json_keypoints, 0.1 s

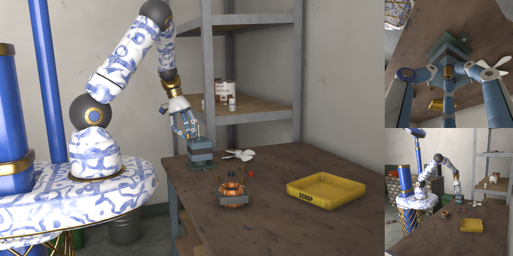R 390 285 119, 22 -21 -95, 97 19 18, 22, tips 0 -19 146, 16 10 146, -16 9 147. Base. Camera 117 -959 420, 22 95 -21, 97 -24 -5
{"arm": {"points": [364.4, 311.0, 233.6, 370.2, 281.3, 115.6, 410.4, 289.4, 123.0], "thumb": [0.0, -18.7, 146.3], "index": [16.4, 9.9, 146.4], "middle": [-16.1, 9.4, 146.6]}, "base": [0.0, 0.0, 0.000]}

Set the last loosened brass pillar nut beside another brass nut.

{"arm": {"points": [364.8, 310.7, 234.4, 371.2, 291.7, 114.2, 409.6, 279.1, 125.6], "thumb": [0.0, -18.2, 146.5], "index": [16.6, 9.9, 146.3], "middle": [-16.4, 9.5, 146.7]}}
